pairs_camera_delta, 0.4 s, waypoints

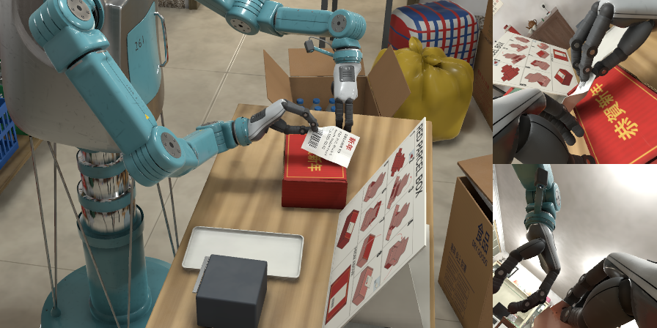R 144 -81 1695, 94 33 11, 34 -76 -55, 0, tips 15 41 124, 21 52 125, 4 52 125. L 216 -95 1764, 0 82 57, -2 -57 82, 26, tips 16 -26 125, 21 -68 125, 4 -67 125. Base. Camera 1020, 0 -83 -55

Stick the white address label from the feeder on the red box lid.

R: position x=-2 y=+26 z=+20 rotation rx=+0.3 ry=-1.8 rz=+1.6 thumb thumb_x=+1 thumb_y=+6 thumb_z=-2 index index_x=-1 index_y=-4 index_z=-2 middle middle_x=+0 middle_y=-2 middle_z=-1 | L: position x=+0 y=+0 z=+0 grip=+1 thumb thumb_x=+0 thumb_y=+0 thumb_z=+0 index index_x=+0 index_y=+0 index_z=+0 middle middle_x=+0 middle_y=+0 middle_z=+0 | base forward=+0 left=+0 turn_left=+0.0
